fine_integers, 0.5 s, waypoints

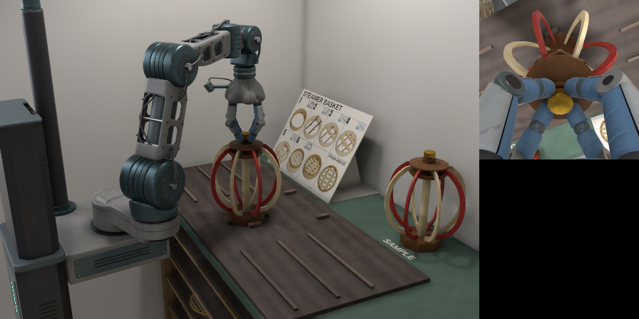R 429 -4 272, -1 -1 -100, 96 26 -1, 23, tips 0 -20 158, 22 0 157, 0 23 158, -21 0 157. Base. Camera -318 -1316 753, 46 82 -35, 87 -49 -2
42880,-383,27156,-19047,-24948,152,2340,0,-1969,15766,2167,0,15682,0,2271,15766,-2087,0,15742,0,0,0

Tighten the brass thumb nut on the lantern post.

42967,-349,27124,-29319,-11261,165,684,0,-1202,15427,1153,100,15175,0,891,15230,-1028,100,15202,3,0,-3
